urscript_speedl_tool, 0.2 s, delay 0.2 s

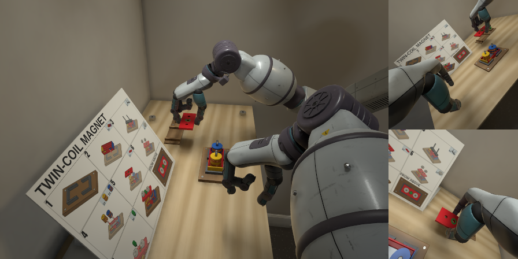R -21 458 786, -1 100 1, -99 -1 12, 26, tips 22 26 153, 22 89 155, 9 56 79. L 115 417 403, 0 100 0, 90 0 -43, 29, tips 22 -24 154, 22 -92 155, 9 -54 92. Base. Camera 570, 0 54 84, 100 0 0

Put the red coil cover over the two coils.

speedl(in_tool([0.165, -0.172, -0.008, -0.01, 0.05, 0.02]), a=5) # right
rq_move(232) # right
set_thumb([0.000, 0.000, 0.000]) # right
set_index([0.000, 0.000, 0.000]) # right
set_middle([0.000, 0.000, 0.000]) # right
speedl(in_tool([0.000, 0.000, 0.000, 0.00, 0.00, 0.00]), a=5) # left
rq_move(192) # left
set_thumb([0.000, 0.000, 0.000]) # left
set_index([0.000, 0.000, 0.000]) # left
set_middle([0.000, 0.000, 0.000]) # left
set_base([0.000, 0.000, 0.00])
